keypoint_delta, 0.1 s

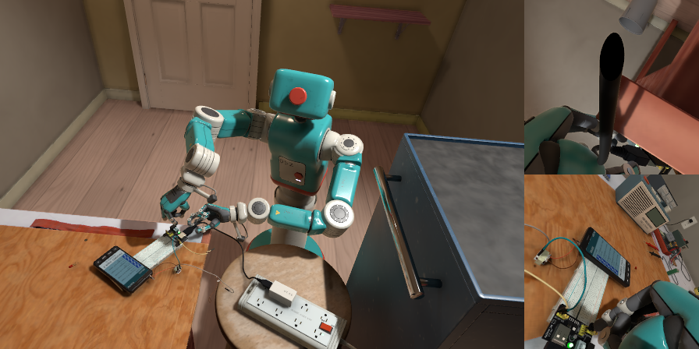R -162 611 551, 0 100 0, -84 0 -55, 0, tips 14 29 54, 12 31 82, 4 29 49, -7 27 44, -14 26 39. L -125 660 580, -69 -2 -73, 73 -10 -68, 18, tips 10 -17 82, 16 -43 84, 4 -47 82, -6 -27 41, -14 -26 37. Camera 1426, 4 64 77, 100 -6 0

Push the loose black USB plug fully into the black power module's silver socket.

R498485502t500501500i499501500m500500500r500500500l500500501 L500500501514498488488502513t500511499i500490499m500495500r500500502l500500501
